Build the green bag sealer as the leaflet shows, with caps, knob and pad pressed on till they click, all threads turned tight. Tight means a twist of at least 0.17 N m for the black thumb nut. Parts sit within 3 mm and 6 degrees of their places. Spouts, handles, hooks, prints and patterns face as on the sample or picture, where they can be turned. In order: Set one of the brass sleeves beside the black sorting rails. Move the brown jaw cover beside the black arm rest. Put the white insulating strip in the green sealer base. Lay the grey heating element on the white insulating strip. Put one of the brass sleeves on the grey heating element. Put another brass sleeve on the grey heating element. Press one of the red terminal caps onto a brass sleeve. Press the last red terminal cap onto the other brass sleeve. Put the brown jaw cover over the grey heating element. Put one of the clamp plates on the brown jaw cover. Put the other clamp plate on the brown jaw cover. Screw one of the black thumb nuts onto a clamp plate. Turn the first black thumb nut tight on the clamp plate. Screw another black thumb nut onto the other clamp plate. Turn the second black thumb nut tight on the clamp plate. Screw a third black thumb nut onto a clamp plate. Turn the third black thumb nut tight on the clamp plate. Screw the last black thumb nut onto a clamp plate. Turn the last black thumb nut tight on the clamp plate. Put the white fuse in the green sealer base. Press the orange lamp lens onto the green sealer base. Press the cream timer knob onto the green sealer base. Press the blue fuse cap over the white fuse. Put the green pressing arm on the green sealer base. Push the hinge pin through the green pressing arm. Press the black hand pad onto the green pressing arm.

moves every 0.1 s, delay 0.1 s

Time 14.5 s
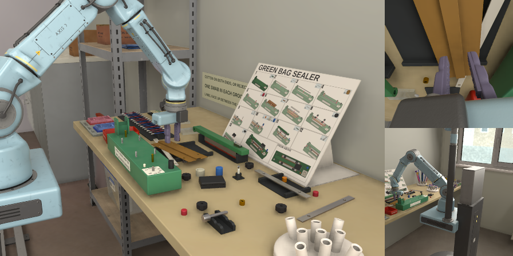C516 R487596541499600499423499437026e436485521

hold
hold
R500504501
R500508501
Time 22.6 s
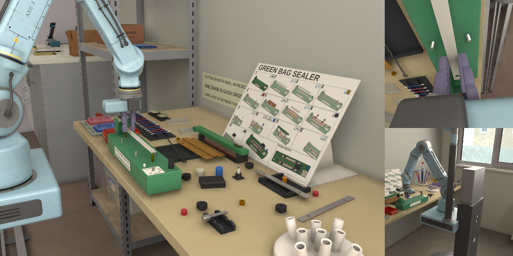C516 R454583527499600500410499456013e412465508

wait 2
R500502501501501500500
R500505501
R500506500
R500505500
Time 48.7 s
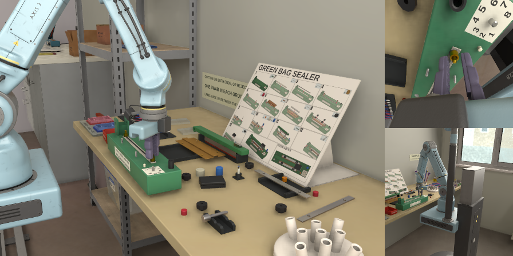C516 R475586483500600499452499412017e433466483

R515482469500502500500
R520491459500502500500
R522501455500502500500
R523509454500502500500
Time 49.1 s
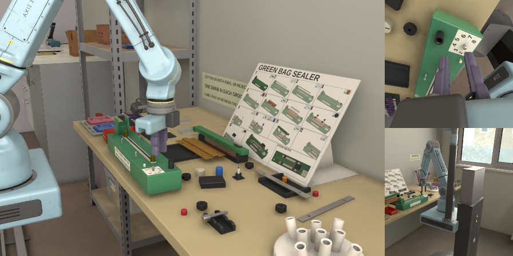C516 R482580469500600499450499413021e432464477

R523514455500502500500
R522520457500502500500
R520524459500502499500
R516526468500502499500
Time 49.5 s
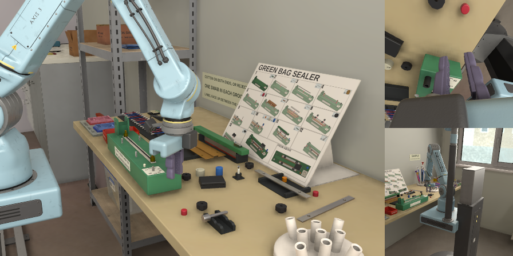C516 R492587449499600499447499415021e443470466

R511526478500502500500
R506522488500502500500
R502514495
R501507499
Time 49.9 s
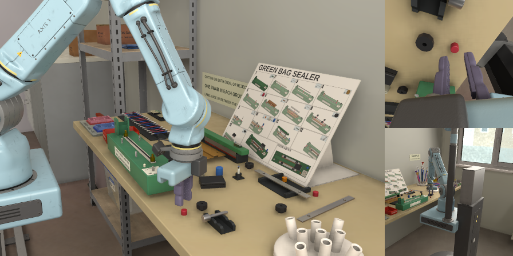C516 R496597440499600500445499416021e453479459

hold
hold
hold
R499503500
R499507500500500499500
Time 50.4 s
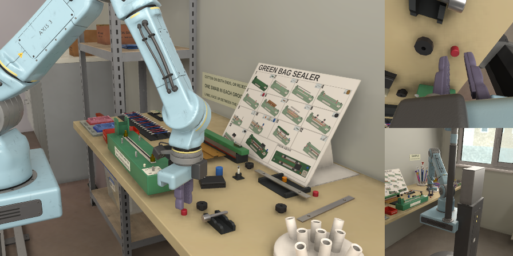C516 R496599440500600499445499417021e454480458

R500510500
R500511500500500500479
R499507499
R498502498
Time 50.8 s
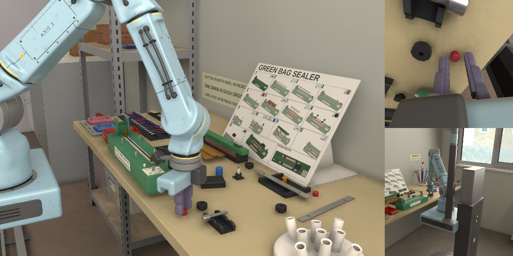C516 R496602440500600499445500416019e456482458

hold
hold
hold
R500492501
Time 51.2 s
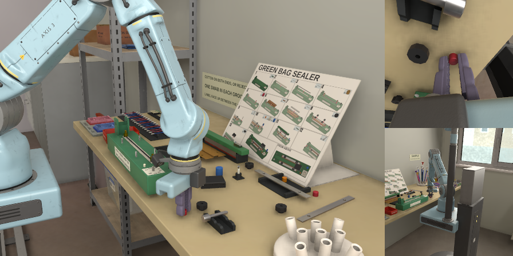C516 R496603440500600499445500416013e456482457

R499483503
R494472511500499500500
R490465521500498500500
R485466531500498500500
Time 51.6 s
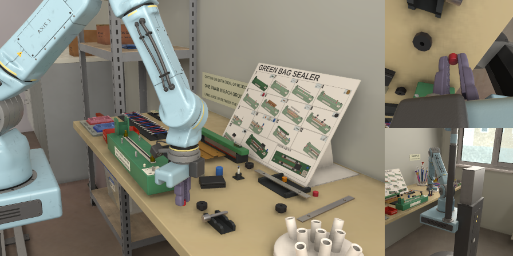C516 R494596442501600499445500416013e452477460

R481472538500498500500
R480477543500498500500
R479481545500498501500
R478487545500498501500
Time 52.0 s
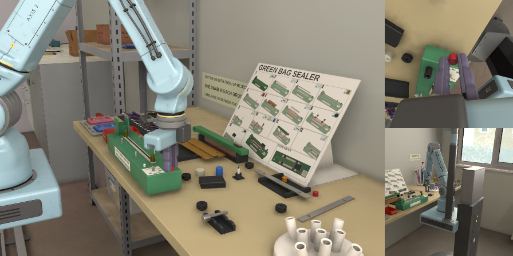C516 R487583458501600499448500415013e438467470

R478492545500498500500
R480498540500498500500
R484504533500498500500
R490509520
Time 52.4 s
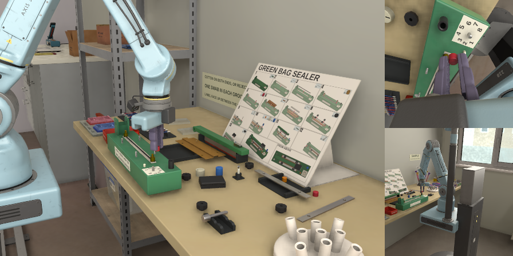C516 R478579478501600499450500413013e429462479

R496510509501499500500
R499507503
hold
hold
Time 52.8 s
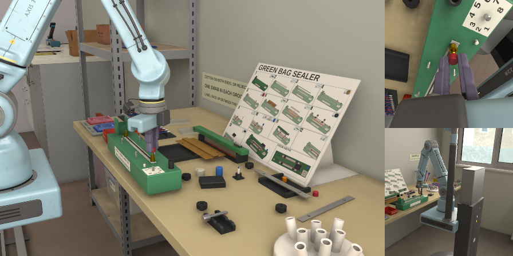C516 R475582483501600500452500412013e429463482

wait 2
R500501499
R500503499499500501500
R500505500
R501505501500500500500
